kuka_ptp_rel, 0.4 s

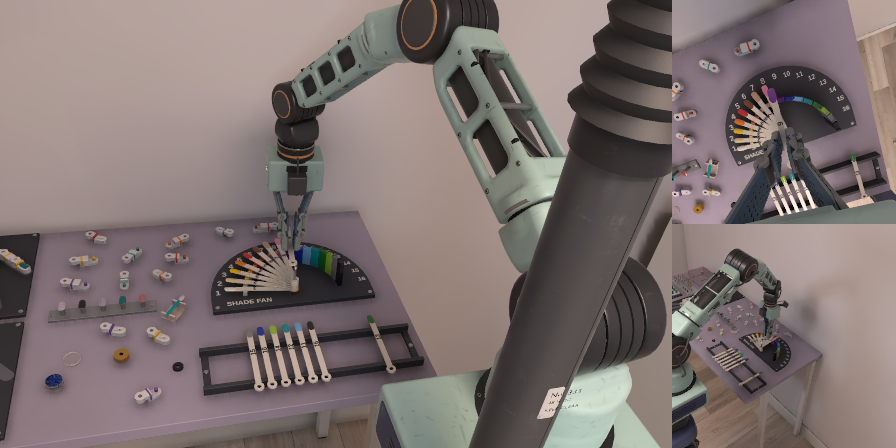R joints -7 57 13 78 -15 48 31, 601 158 890, -1 0 -100, -10 -99 0, 9. Torso joints 437. Base. Camera -345 382 1626, 77 -25 -58, -25 -96 9

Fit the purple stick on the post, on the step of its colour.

PTP_REL {A1 0.80, A2 1.68, A3 -0.11, A4 -2.43, A5 0.01, A6 0.72, A7 -1.33}
GRIP(0.0)
